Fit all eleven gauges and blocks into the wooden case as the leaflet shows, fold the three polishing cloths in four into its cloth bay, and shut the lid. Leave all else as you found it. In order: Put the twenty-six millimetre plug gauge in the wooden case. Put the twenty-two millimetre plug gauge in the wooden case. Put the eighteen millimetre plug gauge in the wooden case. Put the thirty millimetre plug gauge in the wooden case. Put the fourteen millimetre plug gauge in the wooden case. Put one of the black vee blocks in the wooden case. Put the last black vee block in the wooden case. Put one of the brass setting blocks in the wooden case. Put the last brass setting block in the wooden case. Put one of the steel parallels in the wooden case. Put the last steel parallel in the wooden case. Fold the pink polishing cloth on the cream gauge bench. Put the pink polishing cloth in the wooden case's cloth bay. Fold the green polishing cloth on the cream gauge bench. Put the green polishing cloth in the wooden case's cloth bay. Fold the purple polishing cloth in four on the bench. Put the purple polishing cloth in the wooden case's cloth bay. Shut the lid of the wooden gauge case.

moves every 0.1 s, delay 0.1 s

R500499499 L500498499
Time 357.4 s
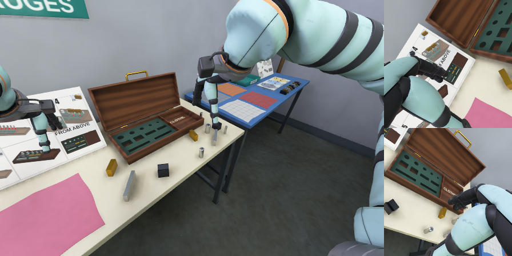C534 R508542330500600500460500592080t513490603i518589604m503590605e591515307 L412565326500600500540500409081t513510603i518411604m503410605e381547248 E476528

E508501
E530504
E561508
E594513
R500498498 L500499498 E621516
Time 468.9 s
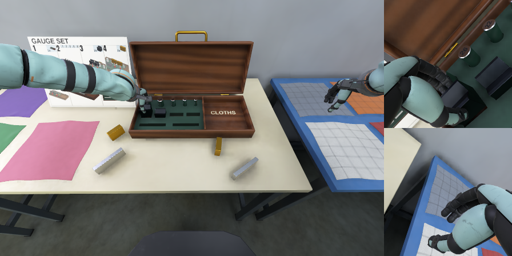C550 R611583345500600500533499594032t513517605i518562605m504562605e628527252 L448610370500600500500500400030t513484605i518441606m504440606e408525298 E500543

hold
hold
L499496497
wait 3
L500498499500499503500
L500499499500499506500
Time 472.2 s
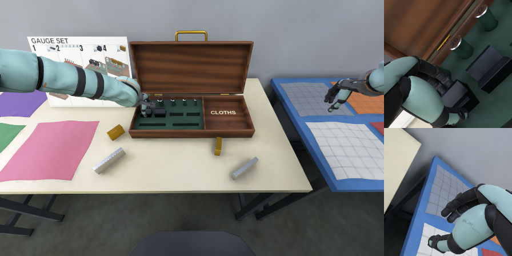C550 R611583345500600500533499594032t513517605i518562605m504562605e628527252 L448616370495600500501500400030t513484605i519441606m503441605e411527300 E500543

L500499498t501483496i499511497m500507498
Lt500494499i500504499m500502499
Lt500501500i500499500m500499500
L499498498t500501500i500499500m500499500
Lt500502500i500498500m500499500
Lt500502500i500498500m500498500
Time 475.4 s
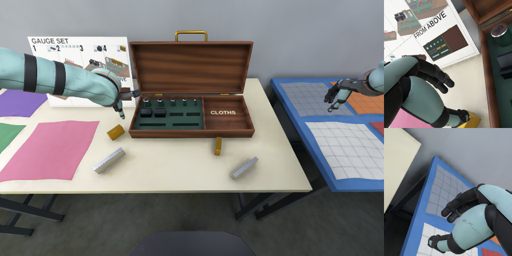C550 R611583345500600501533499594032t513517605i518562605m504562605e627527253 L429602353499600500558500419039t513487605i518436606m503435606e399516289 E500543

L483501485500484500500e490507496
L485506486500486500500e493509499
L490515491500492500500e500508504
L495522496
L498520499
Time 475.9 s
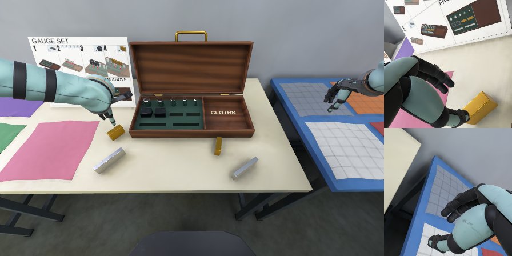C550 R611583345500600501533499594032t513517605i518562605m504562605e628527253 L421605346500600500577500437039t513487605i518436606m503435606e395519287 E500543

L500514499500500500500
L500507499
L499501499
hold
hold
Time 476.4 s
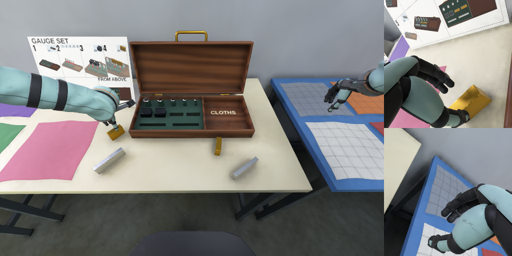C550 R611583345500600501533499594032t513517605i518562605m504562605e627527253 L420612346500600500577500437039t513487605i518436606m503435606e396522289 E500543

hold
hold
hold
L500499500
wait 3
L499503498
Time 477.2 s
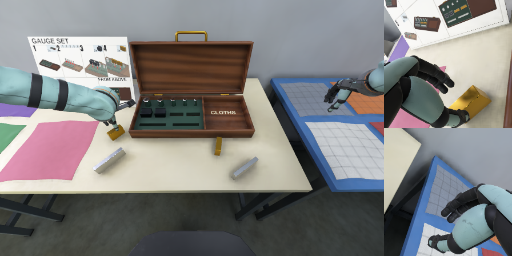C550 R611583345500600501533499594032t513517605i518562605m504562605e627527253 L420612346500600500577500437039t513487605i518436606m503435606e396522290 E500543

L499507498
L498512499
L498515499501499500500e500513505
L499513499e498515503
L499507499e495512500
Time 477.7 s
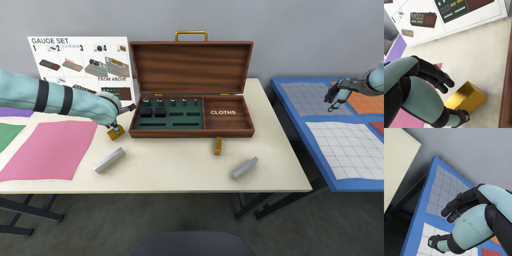C550 R611583345500600501533499594032t513517605i518562605m504562605e628527253 L420617346500600500578500437039t513487605i518436606m503435606e397526291 E500543

hold
L499500498500500499500
hold
hold
Lt499497500i500504500m500504500
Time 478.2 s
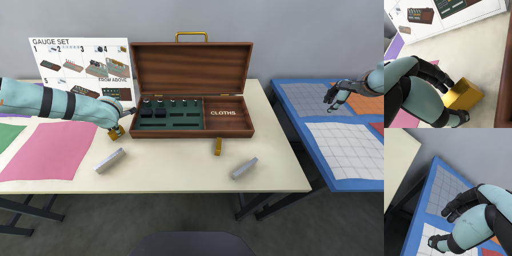C550 R611584346500600501533499594032t513517605i518562605m504562605e628528253 L420621346501600500578500438039t513487605i518436606m503435606e395530292 E500543

Lt499495500i500506500m500506500
Li500506500
Lt500495500i500507500m500506500
Lt500495500i500507500m500506500
Lt500495500i500507500m500506500
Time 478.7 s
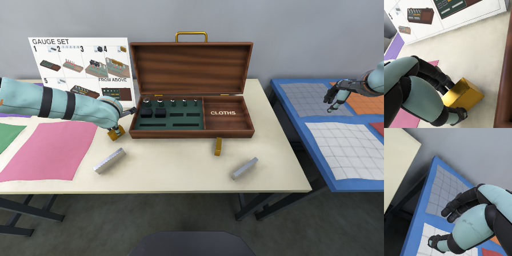C550 R611584345500600501533499594032t513517605i518562605m504562605e628528253 L420620346501600500578500438028t512482605i518442606m503441606e395530291 E500543

Lt500495500i500507500m500506500
Lt500495500i500502500m500506500
Lt500497500i500501499m500507499
Lt501491497i500508497m501503498
Lt502482494i499514495m501505497
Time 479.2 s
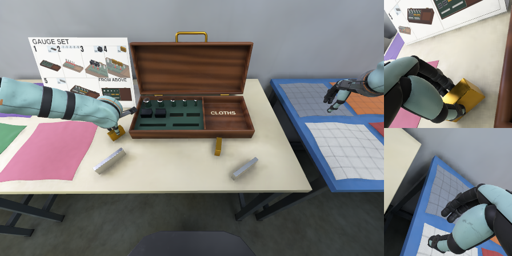C550 R611584345500600501533499594032t513517605i518562605m504562605e628528253 L420620346501600500578500438017t512478605i518448606m503448606e395530291 E500543

Lt503475490i499518493m501508496
Lm500508496
Li499517493
Lt502476491
hold
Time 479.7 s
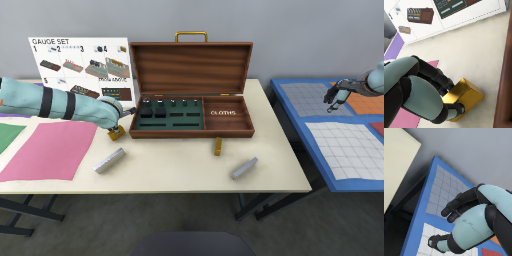C550 R611584345500600501533499594032t513517605i518562605m504562605e627528253 L420621346501600500578500438014t513476604i518449605m503449605e395530291 E500543

hold
L499490499
L500480499
L500469499
L500461499
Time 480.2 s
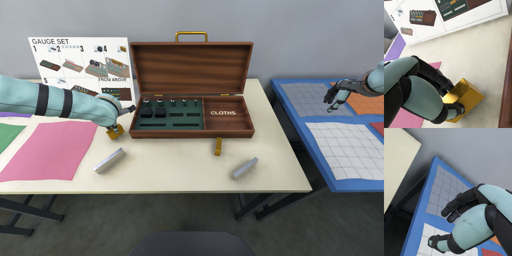C550 R611584345500600500533499594032t513517605i518562605m504562605e628528253 L420617346501600500578500438014t512476604i517449605m503449605e395528290 E500543

L504459500500501500500
L509462502500502500500
L519474506500508500500
L530487511500514500500
L536495514500517500500
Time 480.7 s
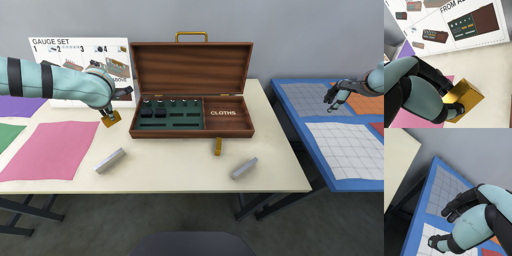C550 R611583346500600501533499594032t513517605i518562605m504562605e628528253 L424599348501600500574500433014t512476604i517449605m503449605e394519286 E500543

L539498515500517500500e520503516
L540498514500517500500e521504516
L540498514501517500500e520506515
L539498514501517499500e520506514
L539498514501517499500
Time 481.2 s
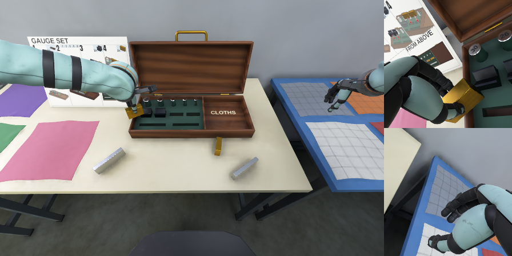C550 R611583345500600501533499594032t513517605i518562605m504562605e627527252 L447598357500600500547500412014t512476604i517449605m503449605e406521295 E500543

L539498514500517499500
L539498514500517499500
L539498514501518500500
L538499513501518500500
L535502512501516499500
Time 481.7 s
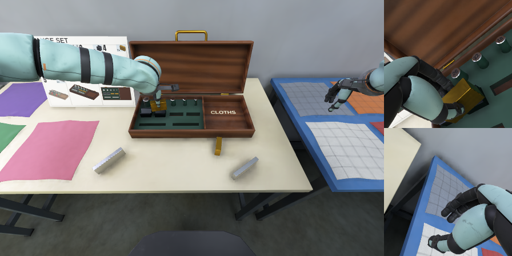C550 R611583345500600501533499594032t513517605i518562605m504562605e627527252 L467598365500600500519500402014t512476604i517449605m503449605e415525301 E500543

L530507511501514499500
L518515507500509499500
L507521502
L501520500
L499515498
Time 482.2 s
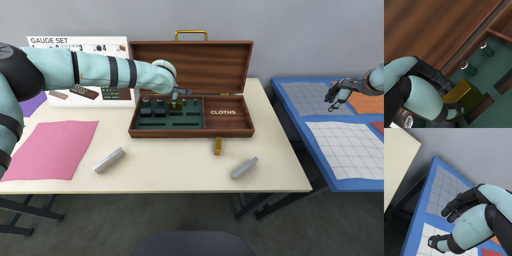C550 R611583345500600500533499594032t513517605i518562605m504562605e627527252 L480605370501600499499499400014t512476604i517449605m503449605e423533305 E500543

L498509498
L499504498
hold
Lt501476490m501507497
L499497499
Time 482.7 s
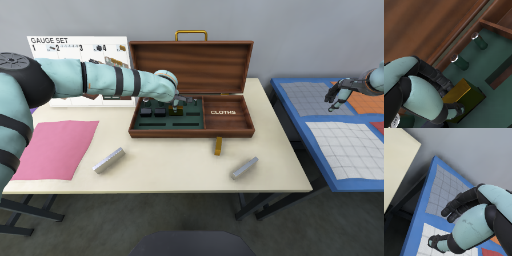C550 R611583345500600501533499594032t513517605i518562605m504562605e627527252 L481611370501600500499500400014t512476604i517449605m503449605e424537306 E500543

Le503498500
hold
hold
hold
hold
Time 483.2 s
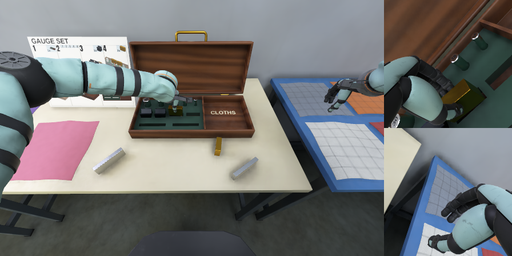C550 R611583345500600500533499594032t513517605i518562605m504562605e627527253 L481612370501600500499500400014t511476604i517449605m504448605e424536306 E500543

hold
L499496498
hold
L499497498t504476491m500509496
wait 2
L499498499502496499500
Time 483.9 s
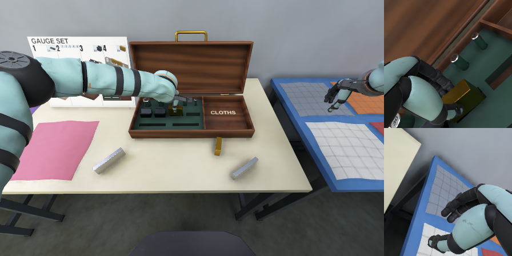C550 R611583345500600501533499594032t513517605i518562605m504562605e627527252 L481611370501600500499500400014t511476604i517449605m503448605e424536306 E500543

L499498499503493498500
L499498499501494499500
L499499499
hold
hold
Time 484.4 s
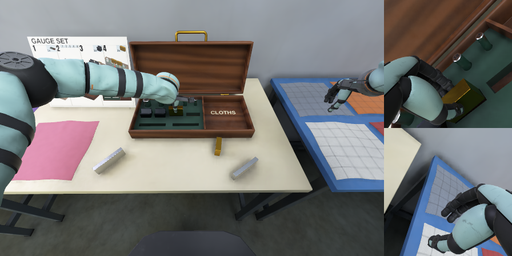C550 R611583345500600500533499594032t513517605i518562605m504562605e627527252 L481612370502600502506502400014t512476604i517449605m503448605e425537306 E500543

hold
L498497498501502500500
L498497498501504500500
L499497498
hold
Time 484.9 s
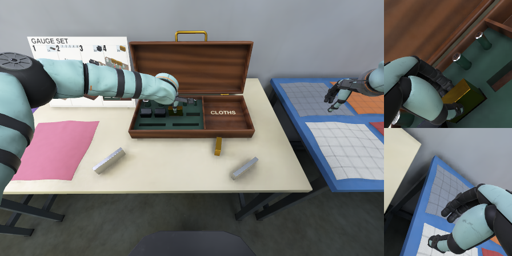C550 R611583345500600500533499594032t513517605i518562605m504562605e627527252 L480612370502600503503503400014t512476604i517449605m503448605e424537306 E500543

hold
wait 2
L500497499
hold
L499498498
hold
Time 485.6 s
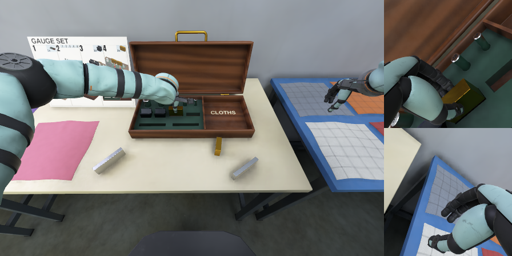C550 R611583345500600500533499594032t513517605i518562605m504562605e627527252 L481612370502600502503502400014t512476604i517449605m503448605e425537306 E500543

L499499499
L499500499
L499500498
hold
hold
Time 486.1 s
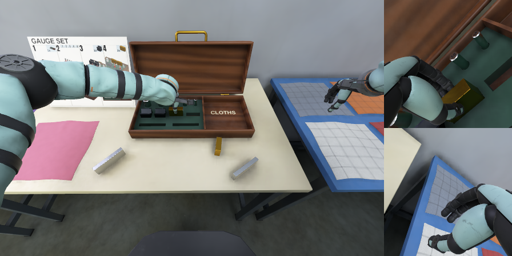C550 R611583345500600500533499594032t513517605i518562605m504562605e627527252 L481613370502600502503502400014t512476604i517449605m503448605e425538306 E500543

hold
L499499499
L499501499
L499502499
L499503499
L499503498
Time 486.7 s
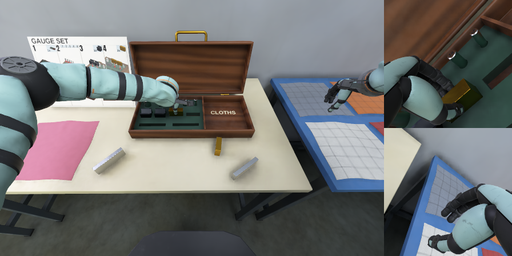C550 R611583345500600500533499594032t513517605i518562605m504562605e627527252 L481615370502600502503502400014t512476604i517449605m503448605e425539306 E500543

L499502498
L499501498
L499500498
hold
hold
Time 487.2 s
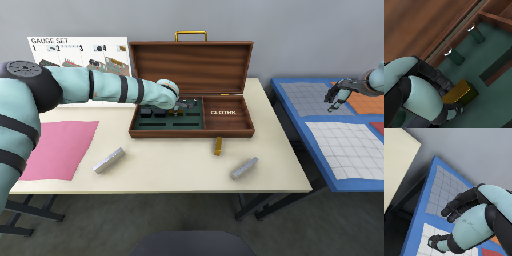C550 R611583345500600500533499594032t513517605i518562605m504562605e627527252 L481617370502600502503502400014t512476604i517449605m503448605e425540306 E500543

L499497499
Lt505476491i500517494
L499499499t503481494i500513496m500506498
L499499498t501494498i500504498m500502499
Lt499500500i500499500m500499500
Lt499501500i500499500m500498500
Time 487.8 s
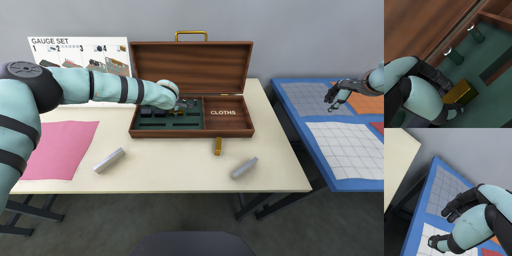C550 R611583345500600501533499594032t513517605i518562605m504562605e627527253 L481618370502600503503503400016t512477604i517448606m503448606e425541307 E500543

Lt499502500i500498500m500498500
Lt500502500m500498500
Lt500505500i500493500m500494500
L499498499t501504500i500494500
Lt501501500
Li501499499
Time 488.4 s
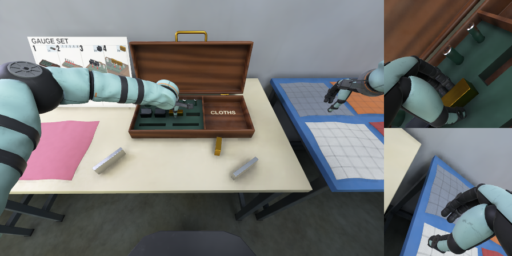C550 R611583345500600501533499594032t513517605i518562605m504562605e627527253 L481618370502600502503502400028t512482604i517442606m503441606e425541306 E500543

hold
Li501500500
L499498498
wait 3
L499493499
L499486498
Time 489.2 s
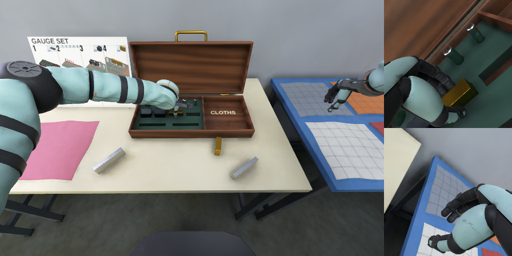C550 R611583345500600501533499594032t513517605i518562605m504562605e627527253 L481617370502600502503502400027t512481604i518441606m503441606e425541306 E500543

L499476498
L500470498500501499500e497482497
L505475494500506500500
L509484490500512500500t500503501i500497500m501498500
L512491487500515500500t500505501i500494500m501495500
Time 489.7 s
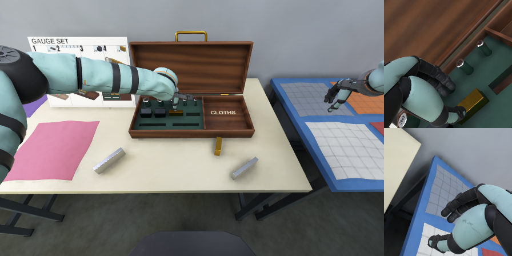C550 R611583345500600501533499594032t513517605i518562605m504562605e627527253 L482607369502600503499503400027t512481604i518441606m503440606e423533305 E500543

L512495486500516500500t500505500i500495500
L512497486500517500500
L513498486500517500500
L513497485500517500500
L513497485500517500500
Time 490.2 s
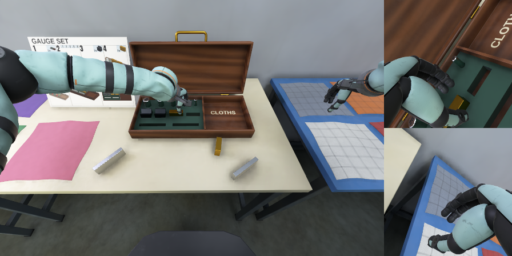C550 R611583345500600500533499594032t513517605i518562605m504562605e627527253 L489604362502600502469503405037t512486604i518436606m504436606e420533304 E500543

L513497486500517500500
L513497486500517500500e501499500
L513497486500517500500e504499501
L513497485500517500500
L513497485500517500500
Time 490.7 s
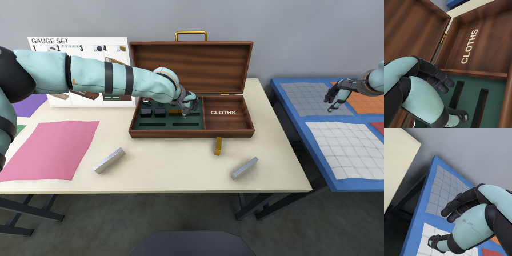C550 R611583345500600501533499594032t513517605i518562605m504562605e627527253 L497604355502600501440502420038t512486604i518436606m504436606e420532304 E500543

L513498485500517500500
L513498486500517500500
L513497486500517500500
L513497485500517500500
L512497485500517500500
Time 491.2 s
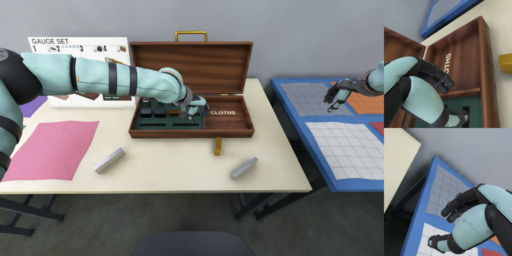C550 R611583345500600501533499594032t513517605i518562605m504562605e627527253 L505603348502600501417502444038t512486604i518436606m504436606e421534305 E500543

L512497485500517500500
L513498485500517500500
L513497486500517500500
L513497486500517501500
L513497485500517501500
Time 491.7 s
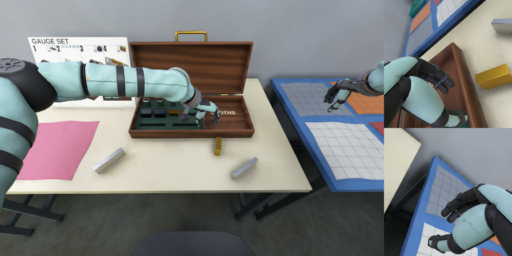C550 R611583345500600501533499594032t513517605i518562605m504562605e627527253 L512602340502600500404502473038t512486604i518436606m504436606e424540306 E500543

L513498485500517500500
L513498486500517500500
L512498486500516500500
L512501487500515500500
L510506488500514500500
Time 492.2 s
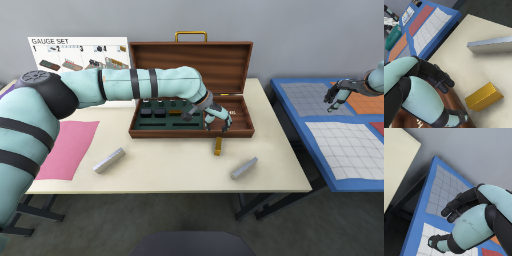C550 R611583345500600501533499594032t513517605i518562605m504562605e627527253 L520602333501600500400501505038t512486604i518436606m504436606e430546308 E500543

L506515492500509500500e510512500
L502521496
L499520499
L499514499
L499507499
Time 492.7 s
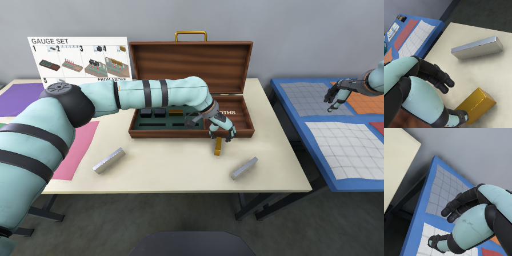C550 R610583345500600501533499594032t513517605i518562605m504562605e627527253 L523610330501600500402501519038t512486604i518436606m504436606e435553308 E500543

hold
hold
hold
L499502499
L499506498
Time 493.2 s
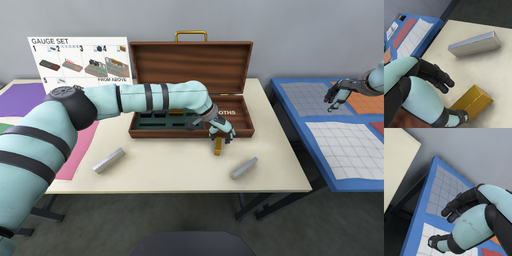C550 R611583345500600501533499594032t513517605i518562605m504562605e627527253 L523613330501600500402501518038t512486604i518436606m504436606e435554308 E500543

L499512498501499500500
L499515498
L499512499500499501500
L499507499
hold
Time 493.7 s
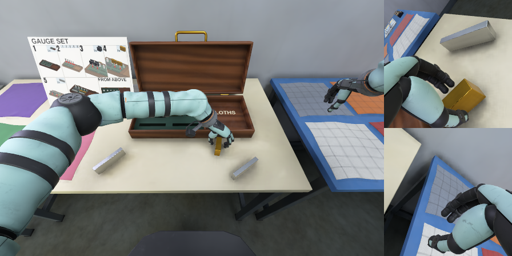C550 R611583345500600501533499594032t513517605i518562605m504562605e627527253 L523619330500600500401500517038t512486604i518436606m504436606e436558307 E500543

hold
hold
Lt500494500i500506500m500506500
hold
Li500506500m500506500
Lt500495500i500506500m500506500
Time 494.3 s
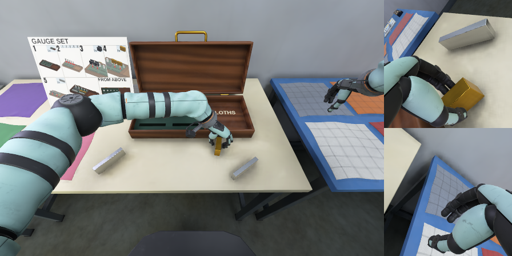C550 R611583345500600501533499594032t513517605i518562605m504562605e627527253 L523620330500600500401500517029t512482604i518440606m504440606e436559307 E500543

Lt500496500i500506500m500506500
Lt500496500i500506500m500506500
Lt500496500i500507499m500506499
Lt500496500i500502499m500501499
Lt501495499i500505499m500503499
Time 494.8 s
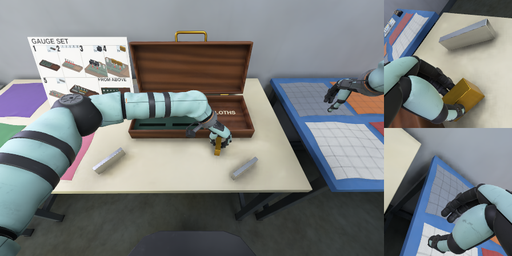C550 R611583345500600501533499594032t513517605i518562605m504562605e627527253 L523620330500600500401500517017t512477605i518447606m504447606e436559307 E500543

Lt502482494i499512496m500506497
Lt503472488i499520492m500511495
Lt504469485i498522489m500513494
Lt504469485i498523489
Li495521490m500513494
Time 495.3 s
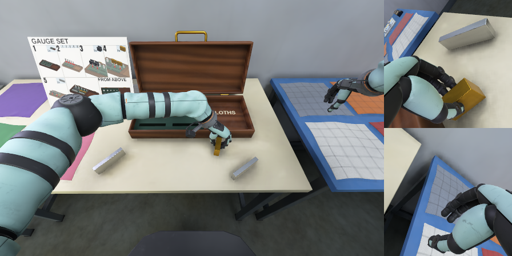C550 R611583345500600500533499594032t513517605i518562605m504562605e627527253 L523620330500600500401500517014t513475604i521450605m504448605e436559307 E500543

Lm500513495
hold
hold
L499490499
L499480499
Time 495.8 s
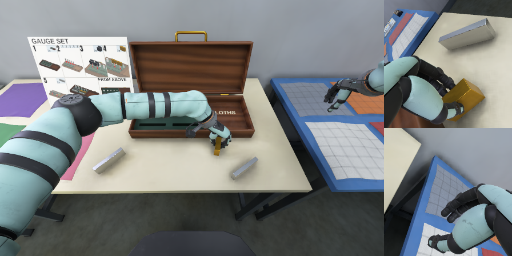C550 R611583345500600501533499594032t513517605i518562605m504562605e627527253 L523620330499600500401499517014t512475604i519449605m503448606e436559307 E500543

L499469499
L499462498
L499459499e498476501
L497462501500499500500e498477501
L495474505500492499500e495482500
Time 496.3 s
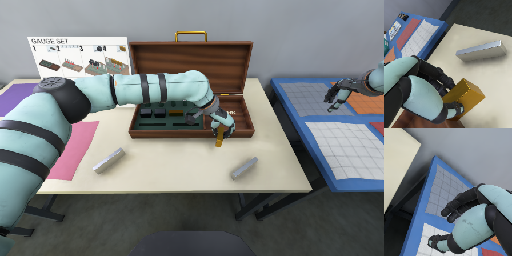C550 R611583345500600501533499594032t513517605i518562605m504562605e627527253 L523603330500600500401500517014t512475604i519449605m503448606e434549308 E500543

L493486509500486499500
L492493511500484500500
L492497511500484500500
L491498512500483500500
L491497512500483500500
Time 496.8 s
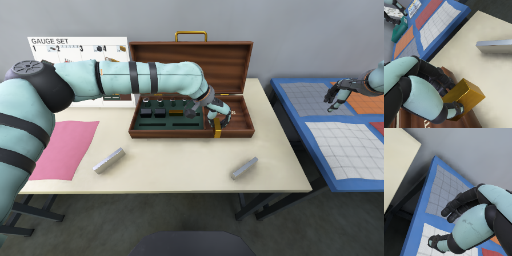C550 R611583345500600500533499594032t513517605i518562605m504562605e627527253 L519598336500600500400500490014t512475604i519449605m503448606e430541307 E500543

L491497512500483500500
L491498512501484500500
L491497512501484500500e501485498
L491497511500483500500e503484498
L492497511500483500500e504486498
